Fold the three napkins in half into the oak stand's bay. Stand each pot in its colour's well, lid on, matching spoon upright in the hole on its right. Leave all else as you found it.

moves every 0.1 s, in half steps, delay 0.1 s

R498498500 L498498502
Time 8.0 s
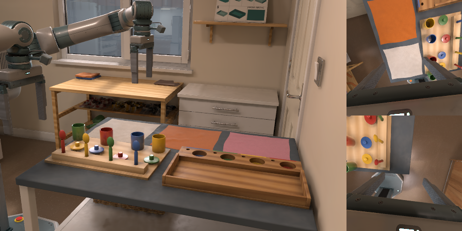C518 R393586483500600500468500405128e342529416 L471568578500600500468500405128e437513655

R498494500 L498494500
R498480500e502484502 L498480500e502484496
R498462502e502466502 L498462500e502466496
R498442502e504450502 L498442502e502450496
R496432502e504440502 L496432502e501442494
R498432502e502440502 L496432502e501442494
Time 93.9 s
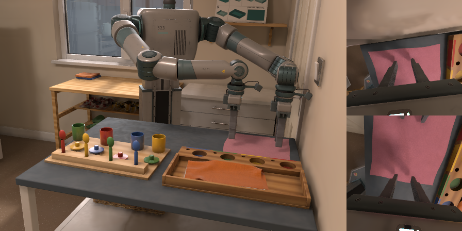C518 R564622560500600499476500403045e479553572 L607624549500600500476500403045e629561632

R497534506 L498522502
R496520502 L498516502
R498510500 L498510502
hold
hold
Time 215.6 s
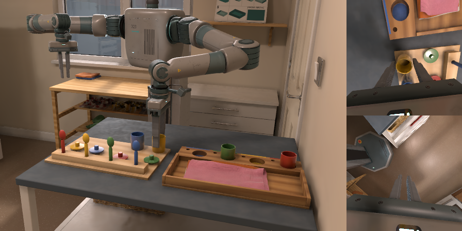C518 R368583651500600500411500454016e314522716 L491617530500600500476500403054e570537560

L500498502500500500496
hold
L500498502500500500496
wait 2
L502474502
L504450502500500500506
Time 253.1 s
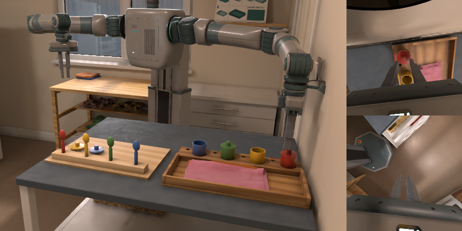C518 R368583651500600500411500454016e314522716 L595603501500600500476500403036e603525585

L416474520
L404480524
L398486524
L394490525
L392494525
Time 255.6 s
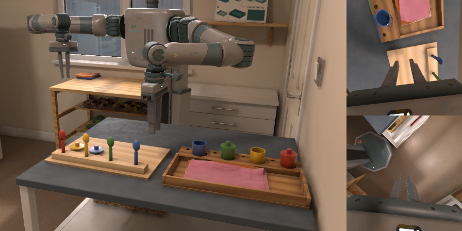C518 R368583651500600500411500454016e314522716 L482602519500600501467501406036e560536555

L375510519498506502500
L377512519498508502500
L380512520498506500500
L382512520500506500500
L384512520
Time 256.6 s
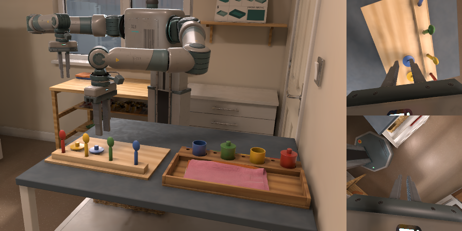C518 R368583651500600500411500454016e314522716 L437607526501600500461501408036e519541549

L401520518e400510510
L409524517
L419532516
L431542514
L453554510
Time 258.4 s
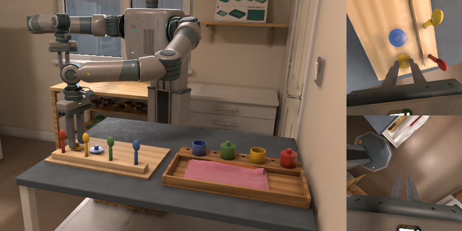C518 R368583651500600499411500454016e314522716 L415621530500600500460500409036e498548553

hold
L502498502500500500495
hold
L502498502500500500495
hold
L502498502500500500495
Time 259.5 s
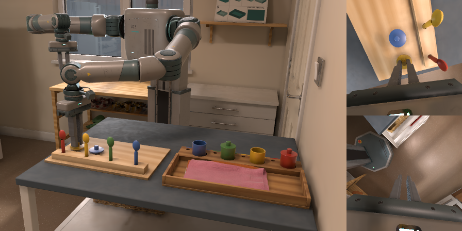C518 R368583651500600499411500454016e314522716 L415621530500600500460500409016e498548553

hold
hold
L502498502500500500495
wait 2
L506474501
L510450501
L516430500
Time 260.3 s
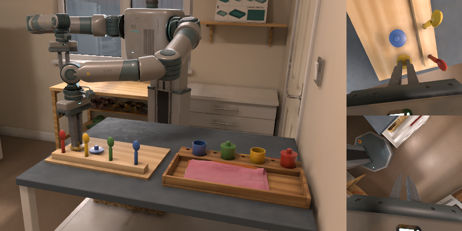C518 R368583651500600499411500454016e314522716 L416620530500600500460500409014e498548553

L526426499e523462487
L546428497e543462485
L568434494500498500500e560464483
L587442490
L599452488502496500500
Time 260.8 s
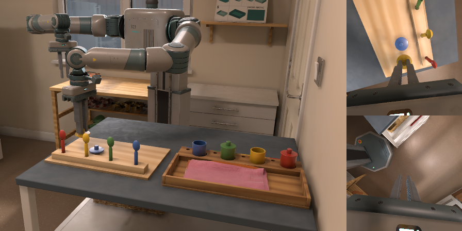C518 R368583651500600499411500454016e314522716 L425605529500600500460499408014e508540549

L605462487502496500500
L607470487502496500500
L609476487500496500500
L611480487500494500500
L617482488e601486506
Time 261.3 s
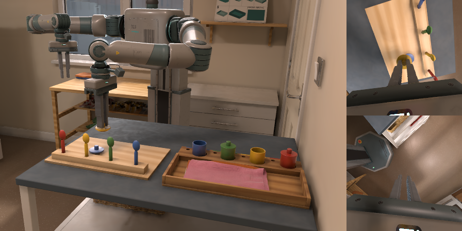C518 R368583651500600499411500454016e314522716 L445600526499600500463500407014e528538548

L621482488502494500500
L627484487502494500500
L629486487500492498500
L631488486500492498500
L633490486500492498500
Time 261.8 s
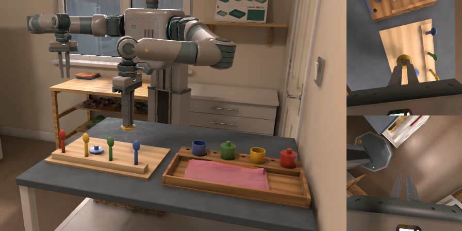C518 R368583651500600499411500454016e314522716 L469597523500600500467500406014e549535552

L633490484
L633492484500494500500
L633492484500494500500e598480541
L633494484500494500500
L631494484500494500500
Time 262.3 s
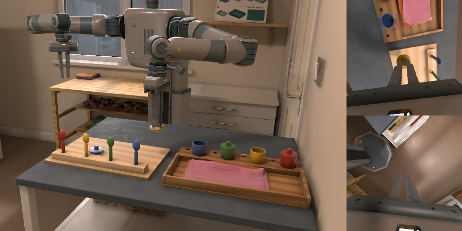C518 R368583651500600499411500454016e314522716 L495596519500600500471500404014e570532559

L629496487
L629496485500494498500
L629496485
L627496485500496498500
L625496485500496500500
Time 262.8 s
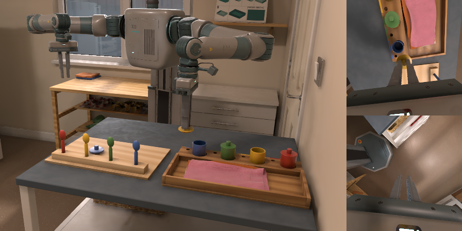C518 R368583651500600500411500454016e314522716 L520596516500600500474500403014e586529569

L621496486500496500500
L619498484
L617498484
L615498482
L613498483
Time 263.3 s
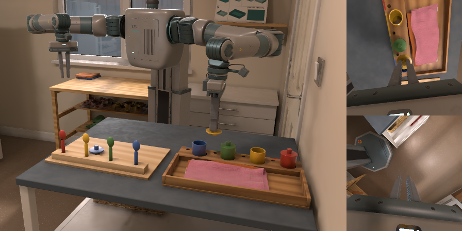C518 R368583651500600500411500454016e314522716 L540596513499600501476500403014e595527577

L609500483
L603502482
L599506482
L593508483
L589512483
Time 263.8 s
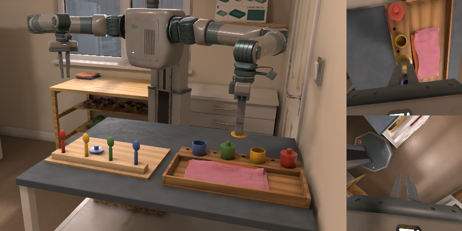C518 R368583651500600500411500454016e314522716 L561597509499600501476500403014e601525583

L583516484
L573520487
L551516492
L530508496
hold
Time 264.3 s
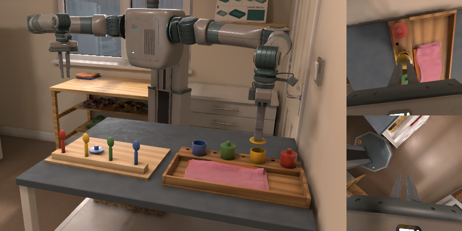C518 R369583651500600500411500454016e314522716 L576601506500600501476500403014e604524586

hold
hold
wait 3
L497496504
hold
hold
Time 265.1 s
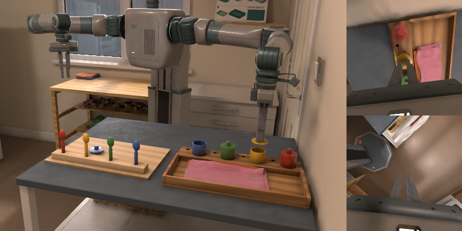C518 R368583651500600500411500454016e314522716 L576601506500600500476500403014e604524586

hold
hold
L498504504
L498512504
L498522504
L498526502
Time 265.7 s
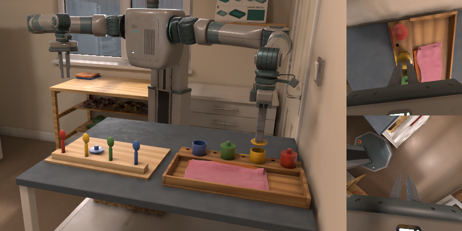C518 R368583651500600500411500454016e314522716 L576602506500600500476500403014e604524586

L500526502
L500524502
L500520504
L500516504
L498514502
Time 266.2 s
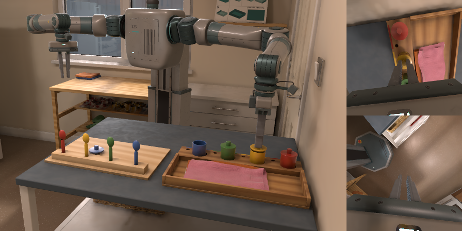C518 R368583651500600500411500454016e314522716 L576607506500600500476500403014e603525585

L498510502
hold
hold
hold
L500500502500500500521
L500498502
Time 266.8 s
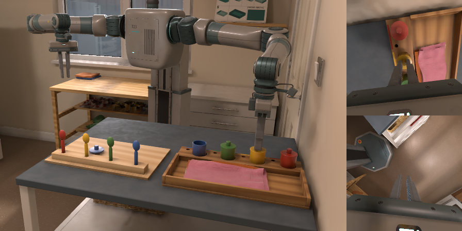C518 R368583651500600500411500454016e314522716 L576609506500600500476500403014e603526585

hold
hold
hold
hold
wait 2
L489474505
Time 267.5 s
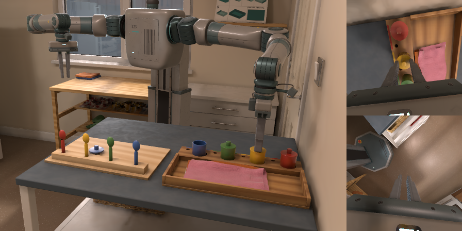C518 R368583651500600500411500454016e314522716 L576609506500600500476500403035e603526585

L477454509
L461446513
L448454516
L428466519
L412474519
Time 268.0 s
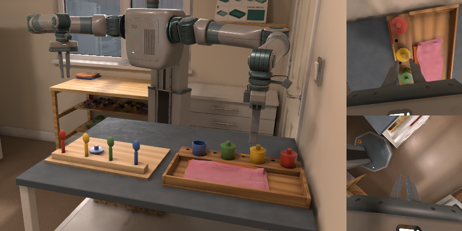C518 R368583651500600500411500454016e314522716 L568601507500600500476500403035e603525585

L400480522
Re498500498 L392486523e472504469
L388490523
L386494522
L384498520
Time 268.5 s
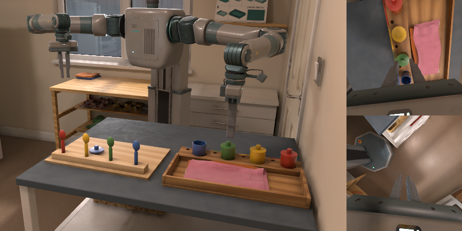C518 R368583651500600500411500454016e314522716 L548599511500600500476500403035e598526580

L381500518
L379500518500502502500
L375502519500504502500e440518449
L375502517e433518448
L373502517500504500500e425518445
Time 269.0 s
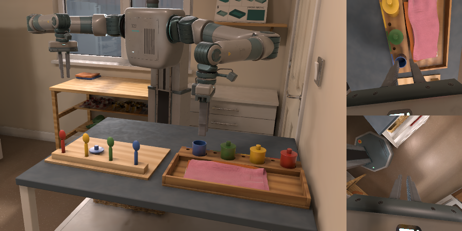C518 R368583651500600500411500454016e314522716 L527600514500600500475500403035e591529573

L373502515500504500500e421516445
L373504515500506500500
L371506515
L371508515500506500500
L371510513500506500500
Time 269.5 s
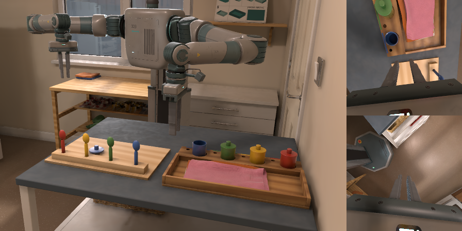C518 R368583651500600500411500454016e314522716 L500601516500600500472500404035e573533561

L373510513500506500500
L374512511498506500500
L375512513498506502500e395514462
L377514513
L379514514500504502500
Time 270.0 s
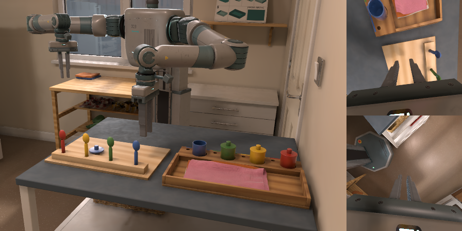C518 R368583651500600500411500454016e314523716 L475604518500600500468500405035e553537553

L383516516500504500500
L385518516500504500500
L387518517
L389518517498504500500
L395522519
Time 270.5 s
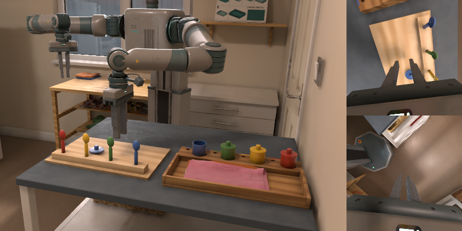C518 R368583651500600500411500454016e314523716 L453607521500600501466501406035e533540549

L403526518e405514497
L413534516
L427542515
L449554510
L471560508500500502500
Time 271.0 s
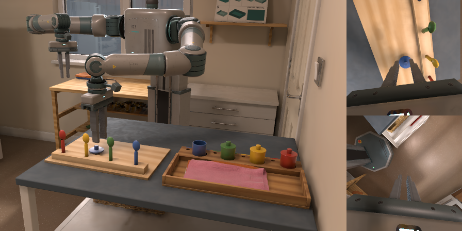C518 R368583651500600499411500454016e314523716 L436615524501600500465500406035e517544549

L488548503
hold
hold
hold
hold
